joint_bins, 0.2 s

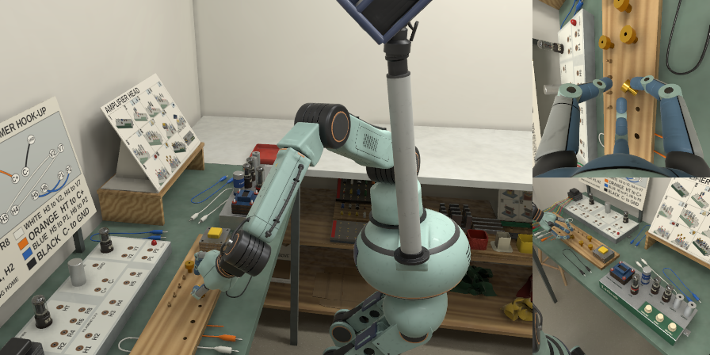R joints -67 49 76 -58 75 -51, 365 462 926, 62 -40 -68, -57 37 -73, 31, tips 0 -23 146, 20 12 147, -20 12 146. Torso joints 241. Base. Camera -87 1375 1668, 27 -86 -42, -96 -29 -1

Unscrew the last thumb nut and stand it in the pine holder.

140 113 131 162 105 100 56 128 128 128 128 128 128 128 128 128 128 128 128 128
